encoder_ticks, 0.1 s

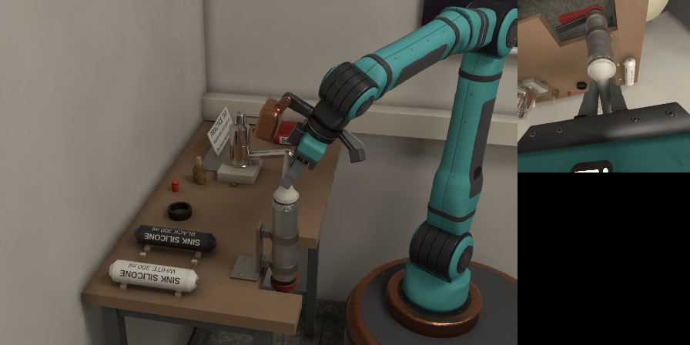R joints -75 -11 106 -26 73 66, 286 489 237, 46 12 -88, -25 97 0, 19. Camera -218 1541 891, 42 -77 -48, -88 -48 0
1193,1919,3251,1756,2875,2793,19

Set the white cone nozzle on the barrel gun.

1194,1921,3268,1754,2860,2801,12
